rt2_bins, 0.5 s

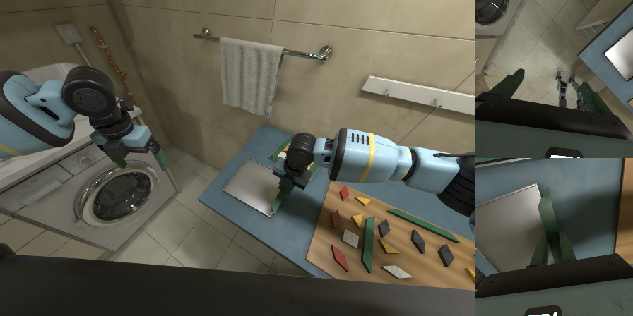R 488 -153 839, 1 -1 -100, -52 -85 0, 23. L 432 287 1010, 0 0 -100, 0 -100 0, 110. Base. Camera 171 5 1354, 66 4 -75, 7 -100 0

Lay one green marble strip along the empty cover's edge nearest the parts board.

0 136 139 122 129 129 138 223 128 128 128 128 128 128 0 128 128 128
